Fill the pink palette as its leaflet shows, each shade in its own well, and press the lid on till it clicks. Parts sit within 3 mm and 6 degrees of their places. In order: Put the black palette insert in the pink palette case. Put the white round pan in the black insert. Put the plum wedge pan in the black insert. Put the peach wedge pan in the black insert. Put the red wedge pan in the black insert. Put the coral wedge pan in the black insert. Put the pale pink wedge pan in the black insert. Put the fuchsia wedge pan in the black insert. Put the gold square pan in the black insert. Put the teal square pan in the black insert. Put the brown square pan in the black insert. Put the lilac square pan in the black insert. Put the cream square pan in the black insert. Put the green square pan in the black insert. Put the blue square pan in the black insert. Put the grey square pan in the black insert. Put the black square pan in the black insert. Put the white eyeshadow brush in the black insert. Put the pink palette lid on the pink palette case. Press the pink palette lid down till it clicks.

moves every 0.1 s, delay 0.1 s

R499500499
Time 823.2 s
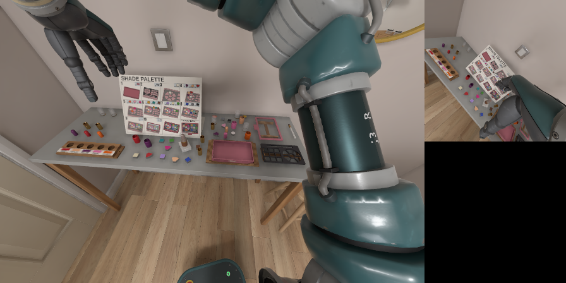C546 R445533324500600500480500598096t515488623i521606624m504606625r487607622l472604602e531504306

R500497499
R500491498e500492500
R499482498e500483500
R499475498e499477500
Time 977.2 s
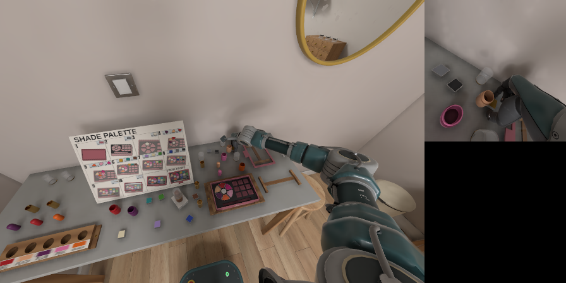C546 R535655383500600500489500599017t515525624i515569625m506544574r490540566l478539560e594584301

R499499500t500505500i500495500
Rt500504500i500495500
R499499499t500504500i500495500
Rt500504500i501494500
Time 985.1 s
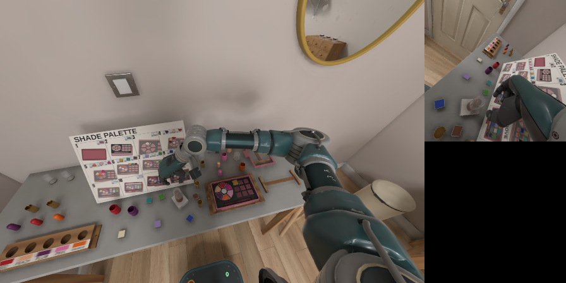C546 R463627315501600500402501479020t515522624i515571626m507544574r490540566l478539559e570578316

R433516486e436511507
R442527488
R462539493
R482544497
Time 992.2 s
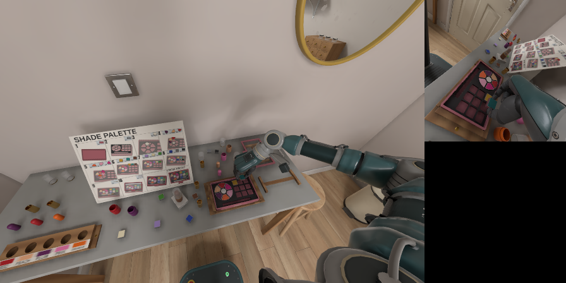C546 R536643329500600500403500477010t515528625i516562626m507543571r490541563l478539557e613571282

hold
hold
hold
hold
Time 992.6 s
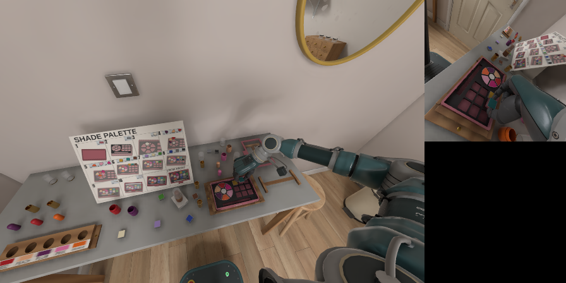C546 R536647329500600500403500477010t515528625i516562626m507543571r490541563l478539557e613573283

R499502499
R499504499
R499505499
R499504499
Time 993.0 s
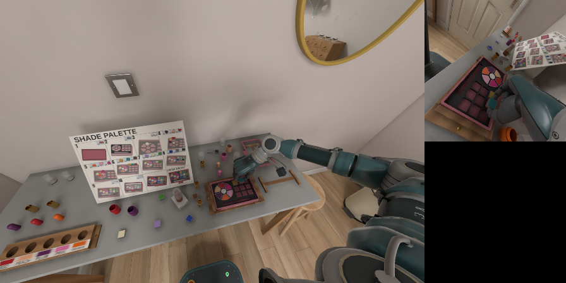C546 R536648329500600500403500477010t515528625i516562626m507543571r490541563l478539557e612573283

R499503499
R499501499
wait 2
Rt500503499i500498499m500500499
Rt500501500i500499500m500500499
Rt500499500i500501500m500500501
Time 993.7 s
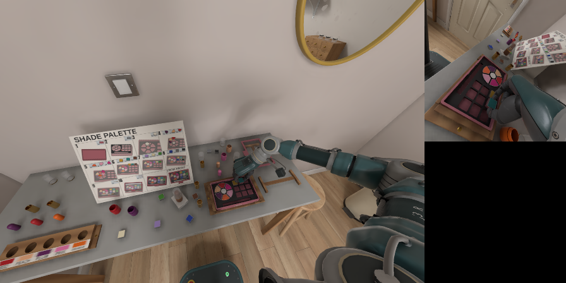C546 R536649329500600500403500477010t515528625i516562625m507543571r490541563l478539557e612573283

Rt500498500i500501500m500500501
Rt500498500i500502500
Rt500497500i500503500
Ri500505500r500500501l500500501
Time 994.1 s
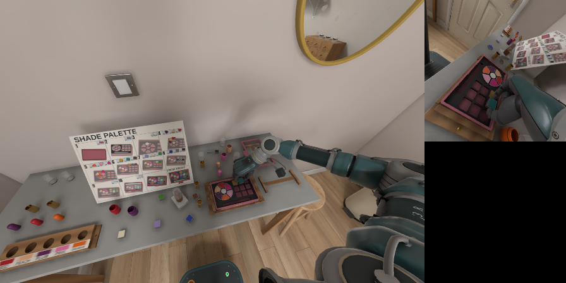C546 R536649329500600500403500477012t515526625i516563626m507543572r490541563l478539557e612573283

Rt500499500m500500501
Rm500500502r500500502l501500502
Rt500501500i499501500
R499499499r500499501
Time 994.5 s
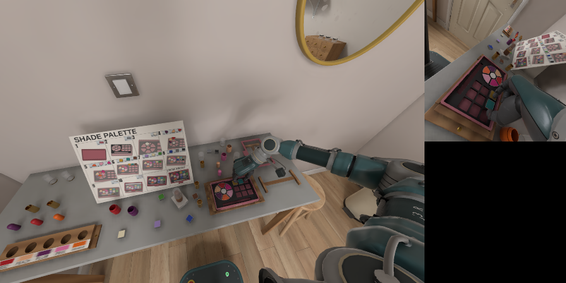C546 R536649329500600500403500477016t515524625i516568626m507543573r490541565l479539559e612573283

R499497499m499500501r500499501
R499494499
R499492499
R499492499
R500494499
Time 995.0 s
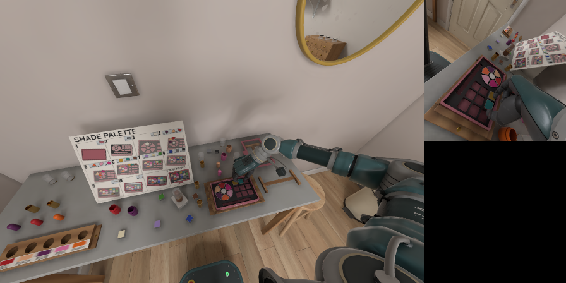C546 R536647329500600500403500477016t515525625i515569626m506543574r490540566l479539559e612573283

hold
hold
R497499498
R488493495500499500500t500497500i500503500
